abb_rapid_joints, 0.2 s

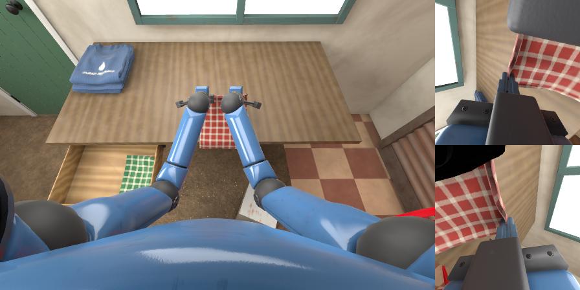R joints -23 22 85 -30 -65 -62, 696 -65 949, 76 -17 -63, 64 3 77, 3. L joints -17 18 92 -14 -62 -71, 689 84 950, 77 0 -64, -64 -3 -77, 3. Torso joints 688. Base. Camera 94 3 1595, 47 2 -88, 4 -100 0
T_ROB_R: MoveAbsJ [-22.8,22.2,85.1,-29.7,-65.2,-62.2], vmax, fine, tool0;
T_ROB_R: g_MoveTo 2.9;
T_ROB_L: MoveAbsJ [-16.6,18.0,92.2,-14.2,-62.1,-70.8], vmax, fine, tool0;
T_ROB_L: g_MoveTo 2.8;
Set_torso [687.9];
Set_base [0.0,0.0,0.0];

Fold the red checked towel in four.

T_ROB_R: MoveAbsJ [-22.5,23.1,83.6,-29.7,-64.5,-62.1], vmax, fine, tool0;
T_ROB_R: g_MoveTo 3.1;
T_ROB_L: MoveAbsJ [-16.3,18.9,90.8,-14.1,-61.5,-70.9], vmax, fine, tool0;
T_ROB_L: g_MoveTo 0.2;
Set_base [-0.1,0.0,0.0];
